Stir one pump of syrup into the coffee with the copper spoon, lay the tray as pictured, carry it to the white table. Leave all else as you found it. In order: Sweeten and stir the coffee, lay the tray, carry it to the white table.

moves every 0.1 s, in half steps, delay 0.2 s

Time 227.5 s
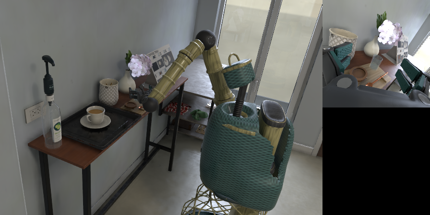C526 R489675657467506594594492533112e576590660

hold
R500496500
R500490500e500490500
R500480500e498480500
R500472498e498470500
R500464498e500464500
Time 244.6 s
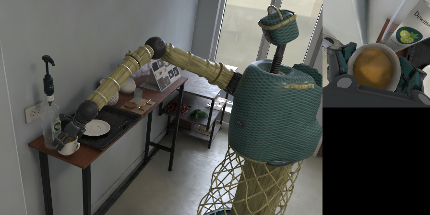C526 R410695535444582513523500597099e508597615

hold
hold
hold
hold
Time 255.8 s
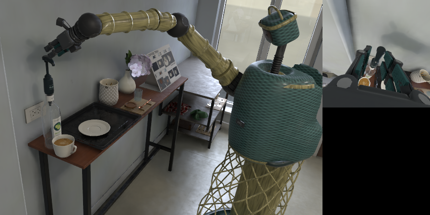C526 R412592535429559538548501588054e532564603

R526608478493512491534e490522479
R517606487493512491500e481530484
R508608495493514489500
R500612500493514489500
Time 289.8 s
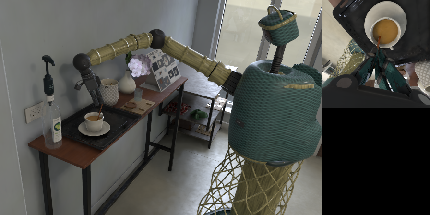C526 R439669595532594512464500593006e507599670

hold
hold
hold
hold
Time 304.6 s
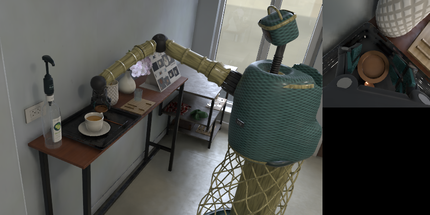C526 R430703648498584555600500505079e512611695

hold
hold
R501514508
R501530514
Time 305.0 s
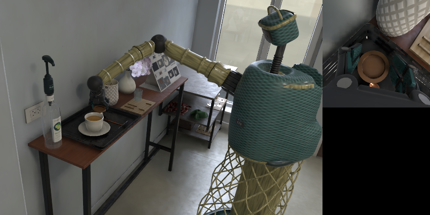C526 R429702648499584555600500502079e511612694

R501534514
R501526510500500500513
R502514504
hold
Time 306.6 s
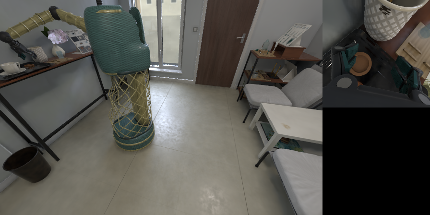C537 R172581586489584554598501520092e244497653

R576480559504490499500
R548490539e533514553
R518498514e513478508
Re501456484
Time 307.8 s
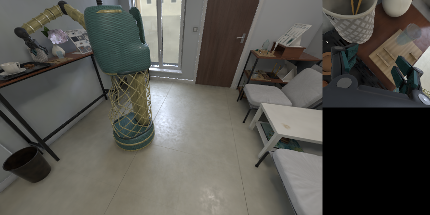C537 R190576598484583554596500527092e256481661

Re509440461
R502498498e510442457
Re511442453
Re509444451
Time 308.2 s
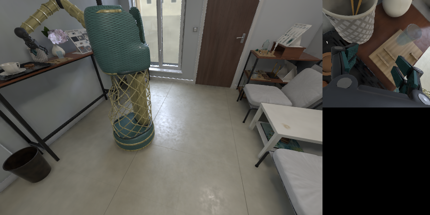C537 R190576598484583554596500528092e258468653

Re510446447
Re511446443
R502498498e511452443
Re511452441
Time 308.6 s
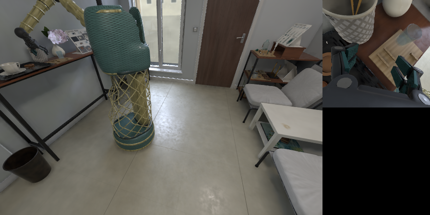C537 R190576598484583554596500528092e260456641

Re511456439
Re512458435
Re514462434
Re514464434
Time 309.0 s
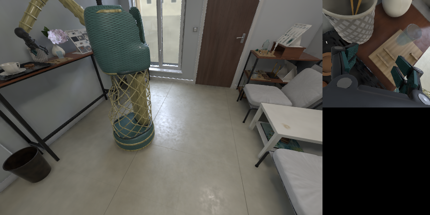C537 R190576598484583554596500528092e262447628

R502498500e512468433
Re511470431
Re511474431
R502498498500500498500e513478429
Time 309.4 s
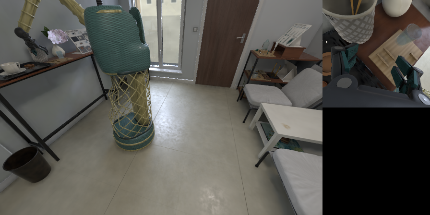C537 R190576598484583554596500528092e265439613

Re513480429
Re513484431
Re513486431
R500500500e513490431
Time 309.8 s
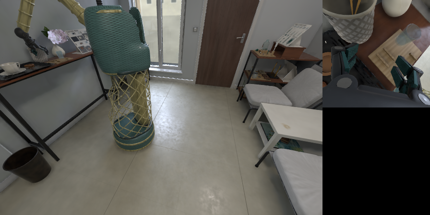C537 R190576598485583554596500528092e267435597

Re512492433
Re512494435
Re512496435
R502498500e512498437
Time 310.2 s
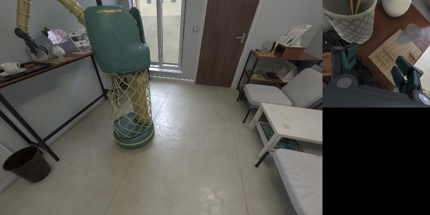C537 R190576598485583554596500528092e270433583

Re511502439
Re511504441
R510496514500500500493e514498456
R532494547500496500500e523484486
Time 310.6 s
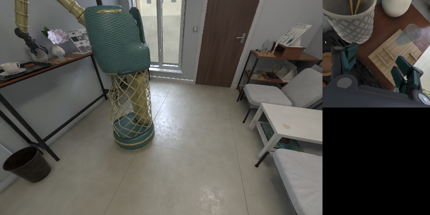C537 R190576598485583554596500528092e272434570

R553492577500492502500e529474509
R560490591500490502500
R557490588502492500500
R550492583502494498500
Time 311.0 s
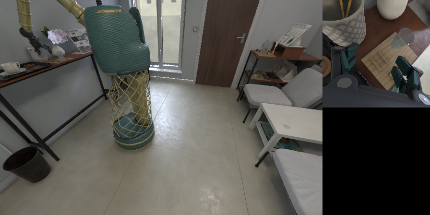C537 R198575610482583553595501532088e278429570

R542494571502494498500
R533496553502494500500
R520496532
R508496512
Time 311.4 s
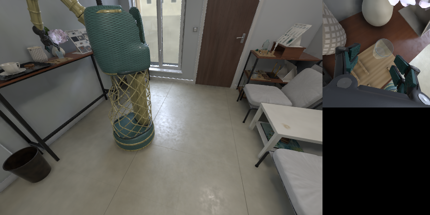C537 R208574627479582553593500537085e281426571

hold
R500500500
hold
R500504502500500500497
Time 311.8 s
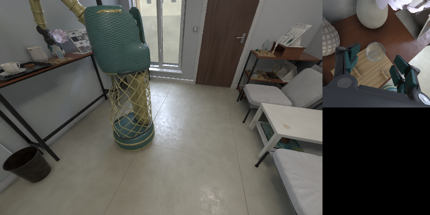C537 R209574629478582553592500538085e281426571

R496514509
R490526519
R485540526
R485544528
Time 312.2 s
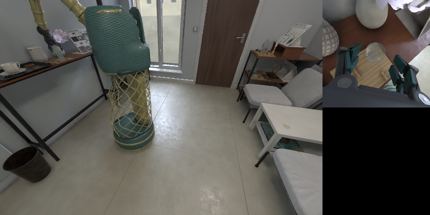C537 R209576631478582553592500538082e278429571

R487542526
R492534521
R495526515
R496516509
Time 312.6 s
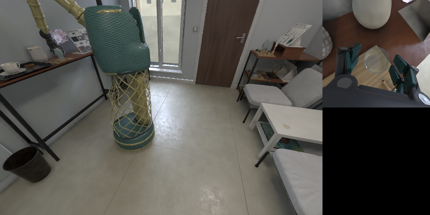C537 R205585637479582553593500538082e268437569

R499508504
hold
hold
R502498500500500500466
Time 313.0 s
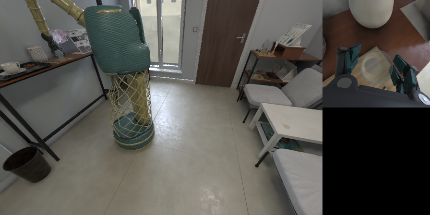C537 R205589639478582553592500538082e266440567

hold
hold
hold
hold
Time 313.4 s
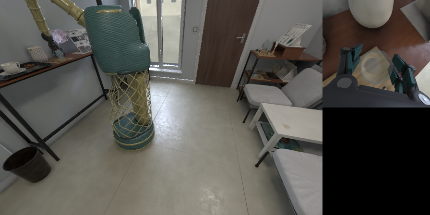C537 R205588639478582553592500538056e266440567

hold
hold
R500498498500500500490
hold
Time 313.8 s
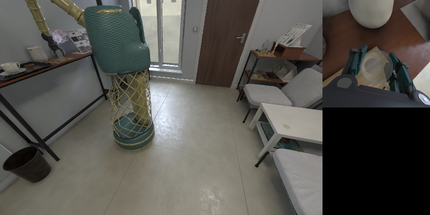C537 R205588639478582553592500538055e266440567

hold
hold
hold
R500480498
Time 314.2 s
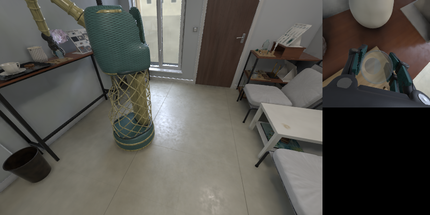C537 R205588639478582553592500538055e266440567

R499460494
R491450472500496500500
R482454446500494500500
R470470421500492500500
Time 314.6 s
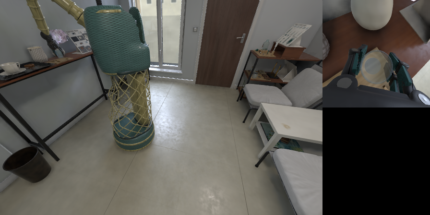C537 R204583638478582553592500538055e272433572

R463488406500488500500
R460496399500488500500e505504464
R462496399500488500500e502506466
R462496399500488500500e500506476
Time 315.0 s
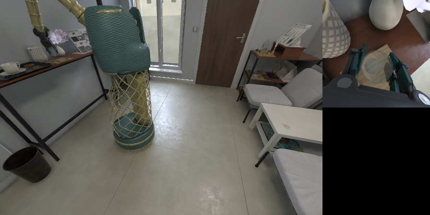C537 R197578620474582551589500545055e275431568

R460496401498486500500e498508477
R453500406498484500500e493512480
R444504410500482502500e485518485
R434508417500480502500e476524489
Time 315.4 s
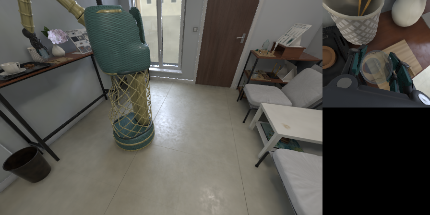C537 R188577599470582549585499553055e275433563

R427510423498478500500e471528494
R425514435498478500500e465532500
R426516448498478502500e465532504
R441512465500482502500
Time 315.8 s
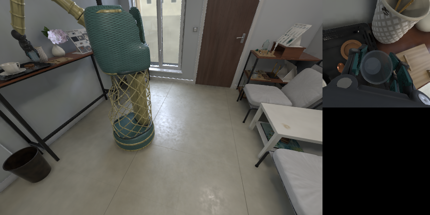C537 R174579581464582544576499565055e268439562

R461508479500486502500
R482502488
hold
hold
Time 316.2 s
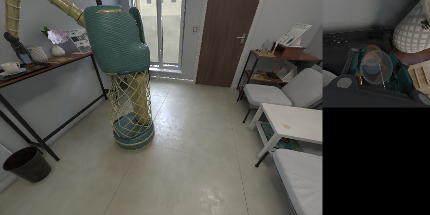C537 R162582574458582539568499573055e264443562

hold
hold
hold
R488504512
